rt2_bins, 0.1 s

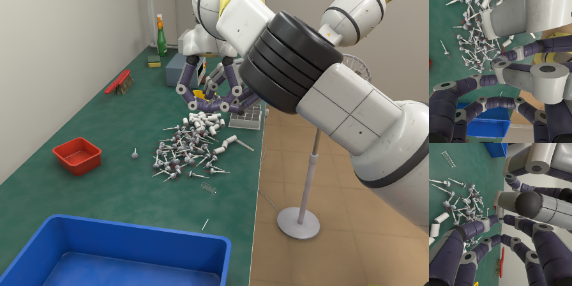R 829 183 197, 62 71 -34, 27 22 94, 11, tips 30 -18 233, 29 18 234, -29 10 234, -29 -8 234. L 771 271 201, -14 22 -96, -84 -55 0, 12, tips 29 19 211, 29 -19 211, -29 -9 210, -29 10 210. Camera 249 948 663, 50 -67 -56, -80 -60 0

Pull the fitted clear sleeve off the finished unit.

0 128 128 128 128 128 128 255 128 128 128 128 128 128 128 128 128 128 128 128 128 130 128 128 128 128 255 128 127 127 127 128 129 128 128 128 128 128 128
